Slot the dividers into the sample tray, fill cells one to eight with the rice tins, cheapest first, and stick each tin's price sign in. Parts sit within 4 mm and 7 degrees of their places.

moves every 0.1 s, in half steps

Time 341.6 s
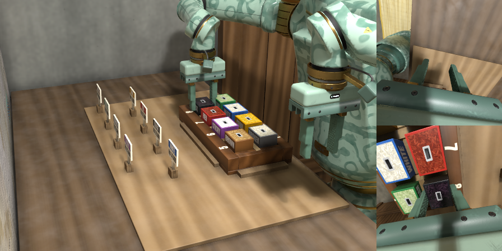C525 R510623538502600500406502466056e508564607 L558600429501600499406501466045e616558383

hold
R503500500
R504488498
R504472498
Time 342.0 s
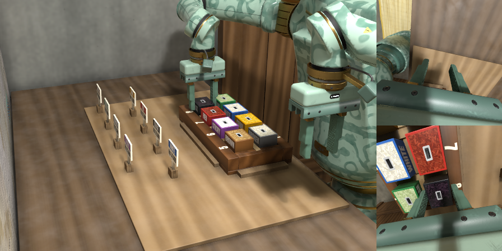C525 R510622538502600501406502466051e508564607 L558600429501600499406501466045e616558383

R496456492499500502500
R480450483
R456456471500500500471
R432472456 L503504497
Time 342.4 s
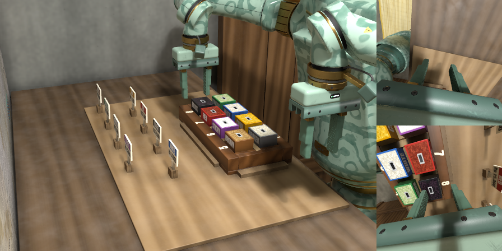C525 R503612534502600500406502466051e507558604 L558600429501600499406501466045e616558383

R417486446
R410492442
R408494441
R407494443
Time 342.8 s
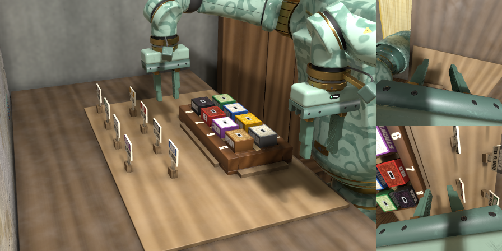C525 R484610522503600501406503466022e503556591 L558600429501600499406501466045e616558383

R407494443
R407496443
R411498444
R417502446
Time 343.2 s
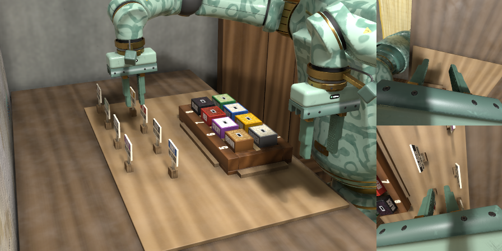C525 R465609510502600501406502466022e502554573 L558600429501600499406501466045e616558383

R432508456
R453518468
R473522482
hold
